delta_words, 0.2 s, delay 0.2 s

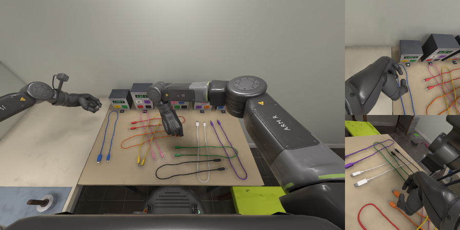R 27 531 320, 15 98 15, 40 8 -91, 4, tips 18 33 107, 18 61 108, 6 43 74, -10 40 66, -21 39 60. L -360 470 401, 66 74 -16, 16 -34 -93, 5, tips 17 -33 107, 18 -61 108, 6 -43 74, -10 -40 66, -21 -39 60. Base. Head 0 50. Camera 1384, 0 79 61, 100 0 0

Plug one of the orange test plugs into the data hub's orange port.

R left 34 down 17 near 7 tipnear 2 cw 15 tipleft 2 open 1t500500500i500500500m500500500r500500500l500500500 L right 0 open 1t500500500i500500500m500500499r500500500l500500500 B500500500
